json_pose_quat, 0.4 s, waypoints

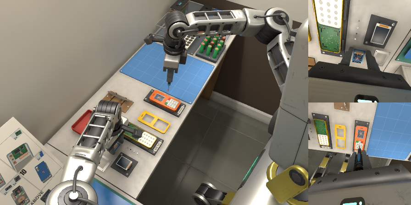R 480 -179 167, 0 0 -100, 53 -85 0, 16. L 489 96 19, 0 0 -100, -18 98 0, 40. Base. Camera 160 307 759, 38 -48 -79, -76 -65 3
{"right": {"position": [0.480, -0.179, 0.167], "rotation": [0.001, -0.962, -0.273, -0.001], "gripper": 0.016}, "left": {"position": [0.489, 0.096, 0.019], "rotation": [0.001, 0.089, -0.996, 0.002], "gripper": 0.040}, "base": [0.000, 0.000, 0.000]}

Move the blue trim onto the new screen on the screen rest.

{"right": {"rotation": [0.002, -0.962, -0.273, -0.002], "gripper": 0.000}, "left": {"position": [0.486, 0.095, 0.019], "rotation": [0.001, 0.090, -0.996, 0.003]}}
